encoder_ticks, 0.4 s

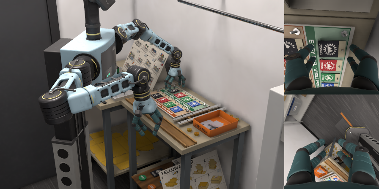R joints 91 88 -81 137 90 -90 -131, 364 -297 288, 17 0 -98, -98 0 -17, 30, tips 19 -23 131, 19 23 131, -19 23 131, -19 -23 131. L joints 40 87 -80 65 -73 53 19, 309 648 32, 0 0 -100, 69 73 0, 88, tips 19 52 131, 19 -52 131, -19 -52 131, -19 52 131. Torso joints 834. Base. Camera 636 -1456 1018, -22 87 -44, 97 24 -2
3088,3051,1124,3608,3071,1021,555,30,19,-23,131,19,23,131,-19,23,131,-19,-23,131,2506,3035,1134,2786,1218,2651,2260,88,19,52,131,19,-52,131,-19,-52,131,-19,52,131,834,0,0,2048

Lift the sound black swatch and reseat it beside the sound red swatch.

3088,3052,1124,3608,3071,1021,554,30,19,-23,131,19,24,131,-19,23,131,-19,-23,131,2502,3033,1132,2786,1216,2644,2264,88,19,52,131,19,-52,131,-19,-52,131,-19,52,131,834,0,0,2048
